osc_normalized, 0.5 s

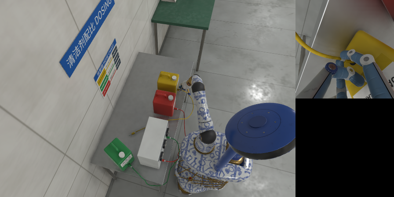R 349 -525 855, 49 0 -87, 87 -1 49, 19, tips 0 28 103, 9 -8 142, -10 -7 143. Base. Camera 198 619 2559, 21 -49 -85, -96 -29 -8

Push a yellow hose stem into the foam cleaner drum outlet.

[-0.015, 0.003, -0.004, 0.000, 0.000, 0.000, 0.97, 0.000, 0.000, 0.000, 0.000, 0.000, 0.000, 0.000, 0.000, 0.000, 0.000, 0.000, 0.000]
